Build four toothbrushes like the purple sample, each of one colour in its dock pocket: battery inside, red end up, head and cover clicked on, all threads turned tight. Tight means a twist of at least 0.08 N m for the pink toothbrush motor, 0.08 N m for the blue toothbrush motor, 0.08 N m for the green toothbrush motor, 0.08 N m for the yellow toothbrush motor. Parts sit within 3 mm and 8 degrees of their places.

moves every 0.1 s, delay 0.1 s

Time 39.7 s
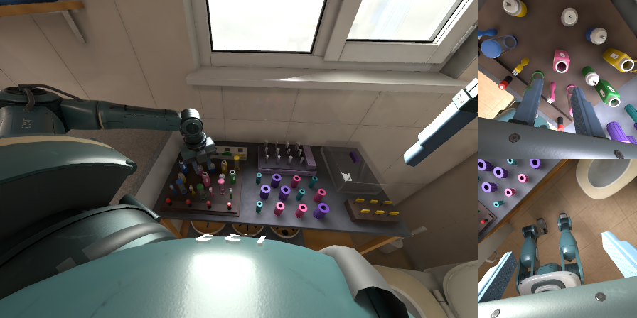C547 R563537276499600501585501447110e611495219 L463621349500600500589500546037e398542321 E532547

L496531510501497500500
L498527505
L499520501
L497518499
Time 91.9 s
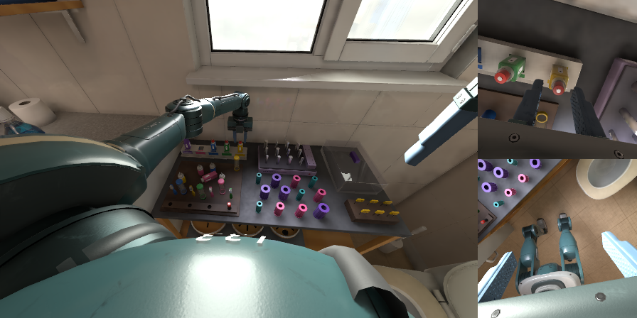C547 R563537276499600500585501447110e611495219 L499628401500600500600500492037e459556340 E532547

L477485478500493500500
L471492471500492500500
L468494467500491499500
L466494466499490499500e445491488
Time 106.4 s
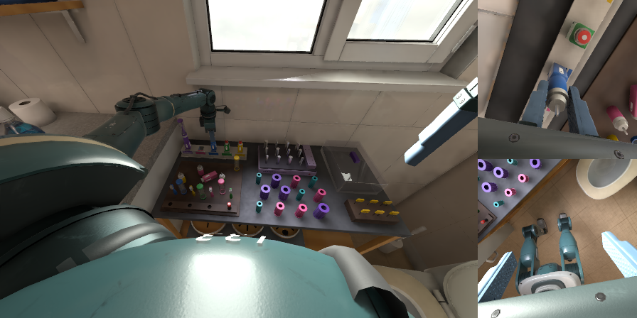C547 R563537276499600500585501447110e611495219 L466628405500600500503500400025e435555339 E532547

L500500500500555501500
L500499500500554501500
L500500500500554501500
L499500500500554500500
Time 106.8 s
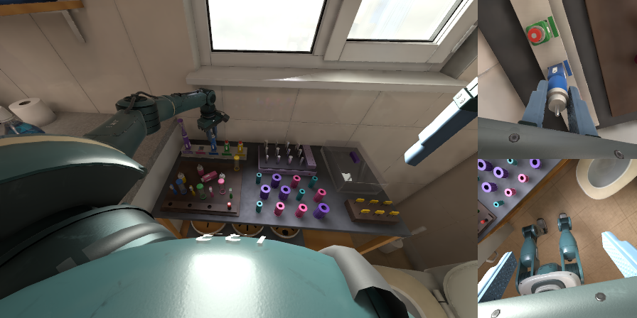C547 R563537276499600500585501447110e611495219 L466628405500600500430500428025e435554339 E532547

L499500500500551500500
L500500500500533500500
hold
hold
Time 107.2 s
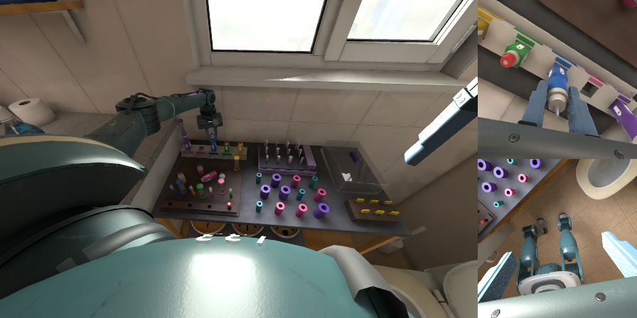C547 R563537276499600500585501447110e611495219 L466628405501600500402500479025e435555339 E532547

hold
hold
hold
L500499500
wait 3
L500500500500495500510
L500501500500487500509
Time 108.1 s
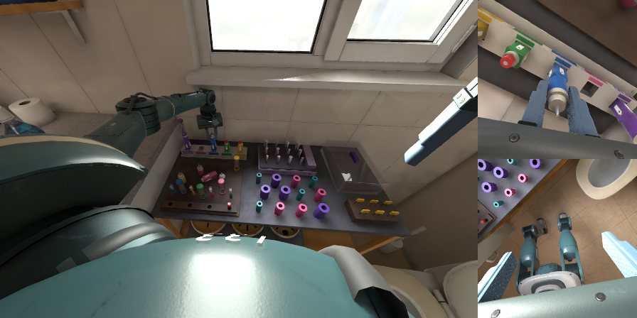C547 R563537276499600500585501447110e611495219 L466628405500600500402500478026e435555339 E532547

L500501500500470500500e501497501
L501501500500454500500
L500500501500447500500
L500501500500446500500
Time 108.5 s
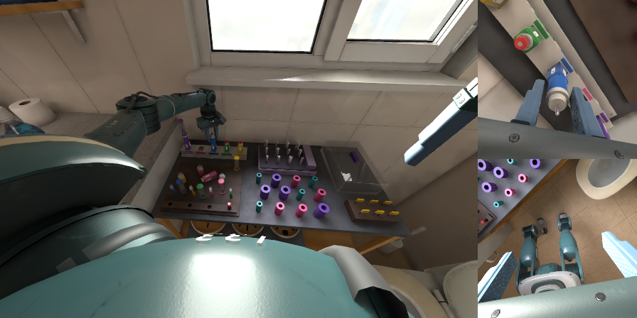C547 R563537276499600500585501447110e611495219 L466628405500600500426500433034e435555339 E532547

L500500500500445500500
L500500499500444500500e499498500
L500500500500445500500
L500499500500446500500
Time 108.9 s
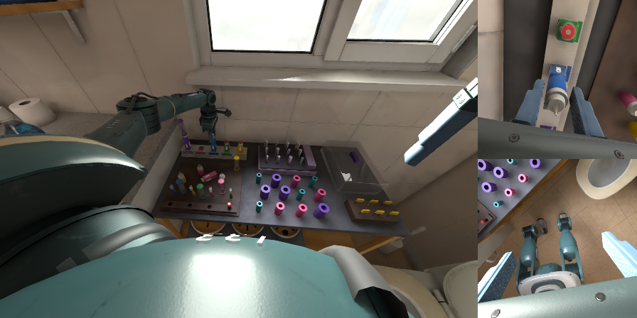C547 R563537276499600500585501447110e611495219 L466629405500600500497500400034e435555339 E532547

L500500500500445499500
L499500500501444499500
L500500500500445500500e500497500
L500500500500445500500
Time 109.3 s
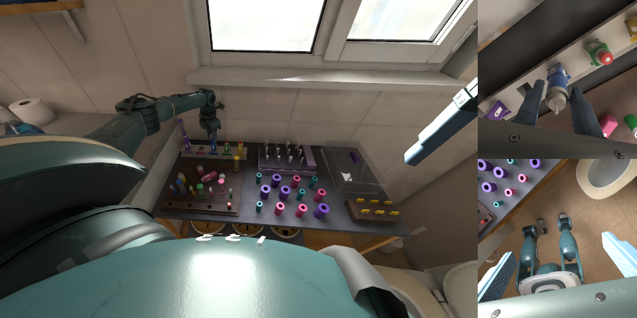C547 R563537276499600500585501447110e611495219 L466629405500600500577500436034e435555339 E532547

L501500500500445500500
L500501500500446499500
L500500500500446499500
L499500500500444500500
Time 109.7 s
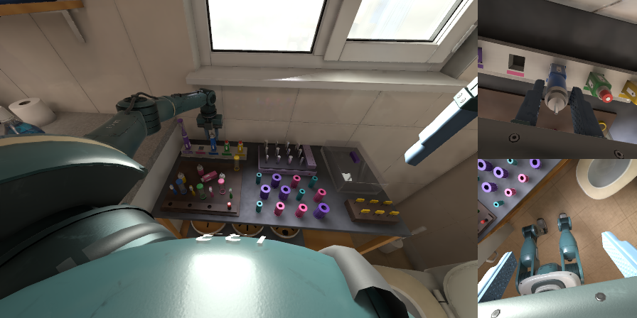C547 R563537276499600500585501447110e611495219 L466628405500600500600500501034e435555339 E532547

L500500500500445500500e500499499
L500500500500445500500
L500499500500445500500
L501500500500446499500
